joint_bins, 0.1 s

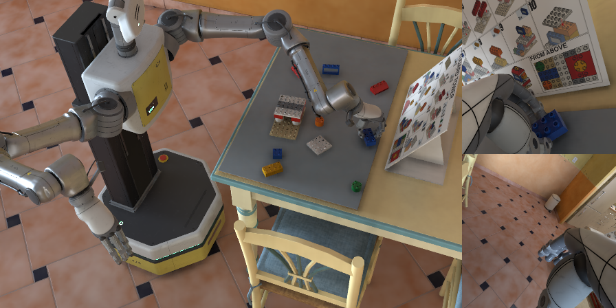R joints 82 134 -70 101 -76 70 -165, 371 -621 284, 0 0 -100, 90 -43 0, 104, tips 9 -10 133, 25 112 135, 7 113 135, -11 113 131. L joints 92 35 -97 66 67 -69 93, 856 180 40, 0 0 -100, -83 -55 0, 26, tips 15 -29 134, 26 -71 135, 7 -72 135, -11 -44 69. Torso joints 555. Base. Camera 1070 -1174 1608, -31 55 -78, 91 41 -7

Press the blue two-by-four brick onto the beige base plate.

128 128 128 128 128 128 128 255 128 128 128 128 128 128 128 128 128 128 128 128 130 129 130 128 130 126 126 27 128 128 128 128 129 128 128 129 128 128 128 127 128 128 128 128
